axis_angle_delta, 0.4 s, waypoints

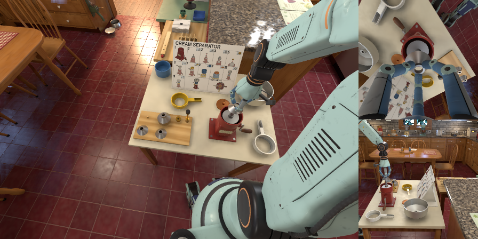R 349 -110 272, 0 2 -100, 0 100 2, 21, tips 0 -17 146, 15 9 146, -18 11 146. Base. Camera 36 200 795, 47 -7 -88, -15 -99 0

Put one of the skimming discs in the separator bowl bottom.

position: -0.1 -0.1 -1.1; rotation: -1.00 -0.06 0.03 0.5; gripper: 0.6; thumb: 0.0 1.0 -0.5; index: -1.4 -0.9 -0.8; middle: 1.5 -0.7 -0.7
base: 0.0 0.0 0.0
